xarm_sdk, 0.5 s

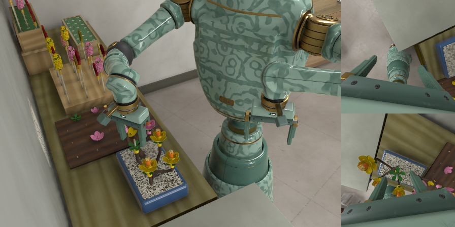R 525 -102 259, 0 0 -100, 16 -99 0, 60. L 294 222 261, 0 0 -100, 41 -91 0, 110. Base. Camera 1011 473 949, -59 -51 -63, -62 79 -6
right.set_servo_cartesian([525.3, -102.4, 259.1, -179.8, 0.0, 9.4])
right.set_gripper_position(467)
left.set_servo_cartesian([294.2, 221.8, 260.9, -179.7, 0.0, 24.2])
left.set_gripper_position(850)
base.move(0.0, 0.0, 0.0)

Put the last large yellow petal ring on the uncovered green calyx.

right.set_servo_cartesian([459.9, -151.8, 313.6, -179.7, 0.2, -6.8])
left.set_servo_cartesian([293.9, 221.7, 261.0, -179.7, 0.0, 24.2])
base.move(0.3, 0.1, 0.0)
